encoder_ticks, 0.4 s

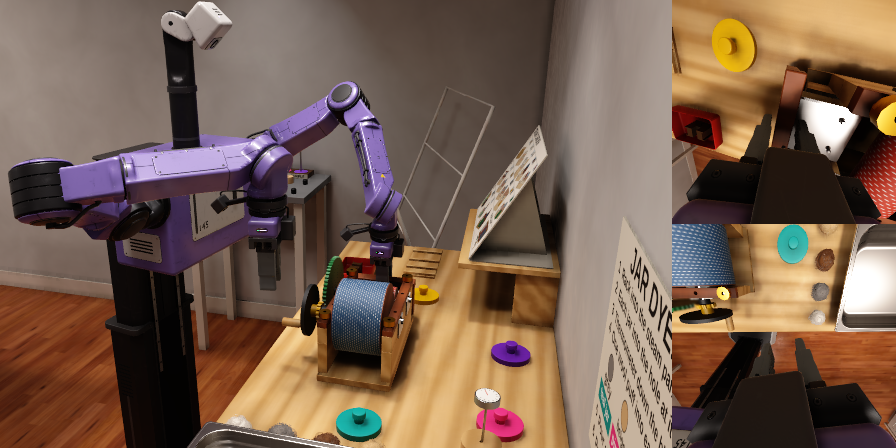R joints 140 61 57 118 -29 -110 65, 423 -247 261, 0 1 -100, 35 -93 0, 32. L joints 129 24 37 106 -43 -74 88, 474 180 97, -3 18 -98, 19 -96 -19, 35. Torso joints 785. Base. Camera 960 -1078 695, -42 85 -32, 90 44 0
3635,2743,2700,3388,1715,795,2787,32,3510,2327,2472,3252,1559,1208,3052,35,785,0,0,2048

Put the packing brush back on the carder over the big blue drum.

3635,2743,2700,3387,1715,795,2787,32,3506,2325,2470,3250,1556,1210,3051,35,785,0,0,2048
